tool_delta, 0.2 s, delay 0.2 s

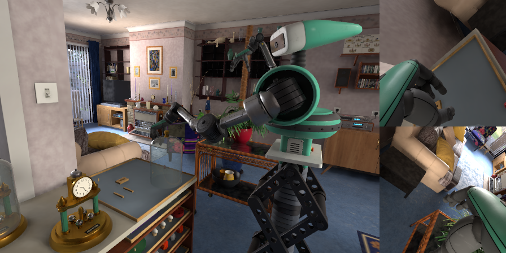R 326 -70 1416, 1 100 1, -85 1 52, 96, tips 15 -12 123, 21 106 124, 4 106 125, -13 107 122, -28 104 102. L -166 351 1110, -9 97 -23, 93 0 -36, 12, tips 15 -28 124, 15 -66 125, 6 -44 74, -10 -40 66, -22 -39 60. Base. Camera 1332, 1 22 97, 100 -4 0

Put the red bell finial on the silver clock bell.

R500500500t500500500 L554524569504495513499t499500500i500500500m500500501r500500500l500500501
